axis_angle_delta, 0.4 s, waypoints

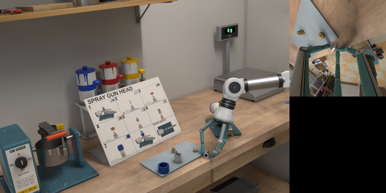R 522 -137 897, 7 44 -90, -94 -26 -20, 20, tips 0 -36 199, 6 3 200, -6 3 200. Base. Camera -165 798 1569, 71 -62 -33, -68 -73 -8

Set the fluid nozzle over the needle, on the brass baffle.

position: 0.0 0.1 -0.2; gripper: 1.8; thumb: 0.0 0.2 0.1; index: 0.0 0.0 0.0; middle: 0.0 0.0 0.0
base: 0.0 0.0 0.0
